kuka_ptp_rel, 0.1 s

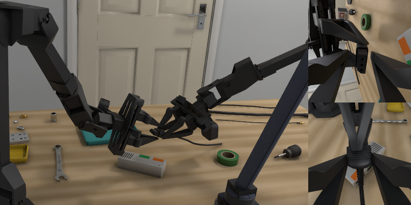R joints 61 24 100 85 29 77, 251 72 103, -7 85 -53, 100 8 -1, 30. L joints 47 4 141 126 45 -60, 251 93 112, 10 -94 -33, -3 33 -94, 30. Camera -527 455 535, 85 -38 -37, -38 -92 8

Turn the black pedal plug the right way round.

R: GRIP(19.9)
L: PTP_REL {A1 0.13, A2 0.08, A3 -0.10, A4 0.19, A5 -0.07, A6 -0.01}
